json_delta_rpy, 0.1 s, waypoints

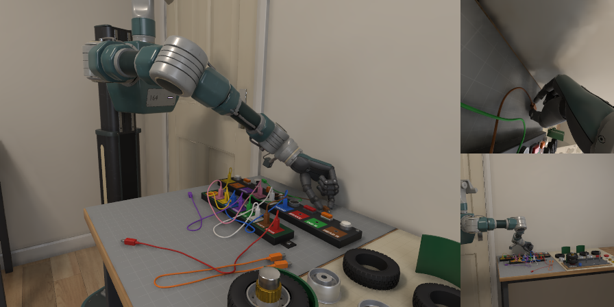R 666 18 13, 48 -45 -75, 68 73 0, 6, tips 15 31 124, 15 62 125, 6 43 75, -10 40 66, -22 39 59. Base. Camera 810 -708 293, -50 84 -21, 86 52 3

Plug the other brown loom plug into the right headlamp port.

{"arm": {"position": {"x": 0.6, "y": -0.5, "z": -2.3}, "rotation": {"roll": 0.1, "pitch": 0.4, "yaw": 0.5}, "grip": 0.00, "thumb": {"thumb_x": -0.1, "thumb_y": 4.0, "thumb_z": 0.0}, "index": {"index_x": 0.0, "index_y": -3.8, "index_z": -0.1}, "middle": {"middle_x": 0.0, "middle_y": -0.1, "middle_z": 0.0}, "ring": {"ring_x": 0.0, "ring_y": 0.0, "ring_z": 0.2}, "little": {"little_x": 0.0, "little_y": 0.0, "little_z": 0.8}}, "base": {"forward": 0.0, "left": 0.1, "turn_left": 0.0}}
